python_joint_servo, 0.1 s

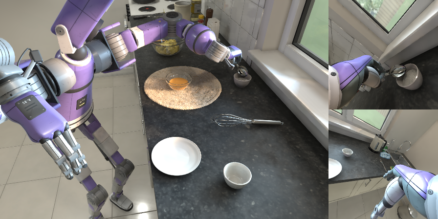R joints 139 72 -61 116 -90 103 -138, 430 -300 279, 0 0 -100, 100 0 0, 96, tips 15 -12 123, 21 106 124, 4 106 125, -13 107 122. L joints 145 78 -120 103 -145 105 -89, 454 577 92, -13 44 -89, -26 -88 -39, 0, tips 20 -62 113, 24 -71 126, 6 -69 126, -10 -40 66. Torso joints 382. Camera 803 -440 654, -47 62 -63, 81 59 -2
right.servo_j([2.429, 1.265, -1.070, 2.024, -1.565, 1.793, -2.406])
right.gripper.move(0.096)
right.move_thumb(0.015, -0.012, 0.123)
right.move_index(0.021, 0.106, 0.124)
right.move_middle(0.004, 0.106, 0.125)
right.move_ring(-0.013, 0.107, 0.122)
left.servo_j([2.528, 1.353, -2.095, 1.799, -2.524, 1.826, -1.558])
left.gripper.move(0.000)
left.move_thumb(0.020, -0.062, 0.113)
left.move_index(0.024, -0.071, 0.126)
left.move_middle(0.006, -0.069, 0.126)
left.move_ring(-0.010, -0.040, 0.066)
torso.move(0.382)

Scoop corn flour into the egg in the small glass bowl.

right.servo_j([2.428, 1.265, -1.071, 2.024, -1.566, 1.792, -2.406])
left.servo_j([2.540, 1.351, -2.204, 1.833, -2.611, 1.794, -1.529])
left.move_thumb(0.021, -0.066, 0.110)
left.move_index(0.024, -0.067, 0.125)
left.move_middle(0.006, -0.067, 0.125)
